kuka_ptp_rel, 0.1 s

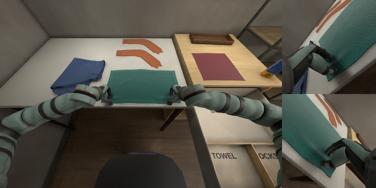R joints 56 63 -53 131 61 -100 107, 488 -178 775, 4 0 -100, 100 0 4, 25, tips 12 18 105, 18 55 106, 4 56 106. L joints 47 58 -42 131 61 -104 101, 489 185 775, 4 0 -100, -100 0 -4, 27, tips 12 -17 104, 18 -56 105, 4 -57 105. Torso joints 140. Base. Head 0 42. Camera 210 0 1234, 54 0 -84, 0 -100 0

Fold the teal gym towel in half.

R: PTP_REL {A1 -0.31, A2 -0.11, A3 -0.02, A4 0.02, A5 -1.21, A6 0.33, A7 -0.05}
R: GRIP(14.0)
R: SET_index({index_x 0.0, index_y -1.5, index_z 0.1})
R: SET_middle({middle_x 0.0, middle_y -1.5, middle_z 0.0})
L: PTP_REL {A1 0.02, A2 -0.08, A3 0.00, A4 -0.16, A5 -0.31, A6 0.21, A7 -0.16}
L: GRIP(18.6)
L: SET_thumb({thumb_x 0.0, thumb_y -1.1, thumb_z 0.1})
L: SET_index({index_x 0.0, index_y 1.2, index_z 0.0})
L: SET_middle({middle_x 0.0, middle_y 1.2, middle_z 0.0})
